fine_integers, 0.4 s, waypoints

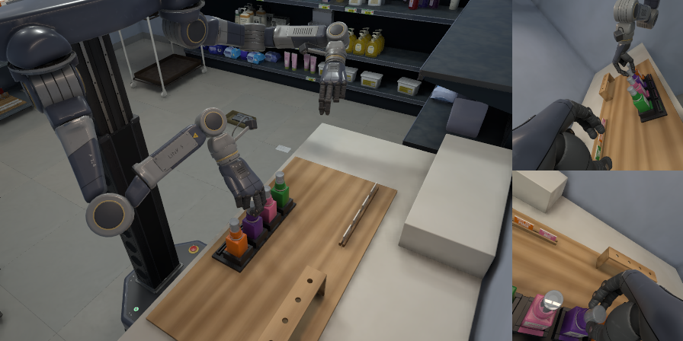R 446 -29 135, -2 2 -100, 96 -27 -2, 15, tips 14 32 124, 24 61 124, 5 63 124, -10 43 56, -22 42 51. L 465 355 230, 12 -32 -94, -33 88 -34, 33, tips 15 -23 124, 23 -71 125, 7 -71 125, -10 -40 66, -21 -39 60. Base. Camera 859 -578 803, -45 63 -63, 84 55 -5
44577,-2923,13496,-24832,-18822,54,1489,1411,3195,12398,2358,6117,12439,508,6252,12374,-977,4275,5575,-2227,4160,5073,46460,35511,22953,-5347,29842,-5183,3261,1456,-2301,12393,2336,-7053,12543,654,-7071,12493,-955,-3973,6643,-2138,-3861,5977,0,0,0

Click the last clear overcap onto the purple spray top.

44577,-2923,14096,-24801,-18787,154,11,1880,6211,11097,2175,4792,11994,593,4875,11853,-1030,4258,5583,-2126,4137,5106,46491,35486,23079,-5254,29856,-5143,3318,1471,-2302,12395,2430,-7061,12542,651,-7067,12493,-960,-3977,6651,-2120,-3858,5981,5,7,-5
